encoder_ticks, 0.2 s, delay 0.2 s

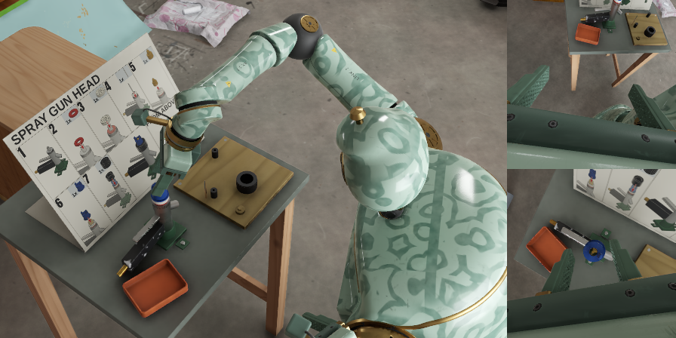R joints 138 27 -101 98 -109 85 26, 601 -64 190, 41 16 -90, 36 -93 0, 50. L joints 78 80 31 142 -88 127 -4, 276 272 317, 61 -45 -65, -59 -80 -1, 110. Torso joints 156. Base. Camera 213 651 1125, 17 -64 -75, -96 -27 1
3613,2352,896,3169,813,3019,2347,50,2932,2955,2397,3660,1048,3491,2001,110,156,0,0,2048

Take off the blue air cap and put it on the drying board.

3599,2358,892,3184,798,3004,2370,50,2932,2955,2396,3660,1048,3490,2002,110,156,0,0,2048
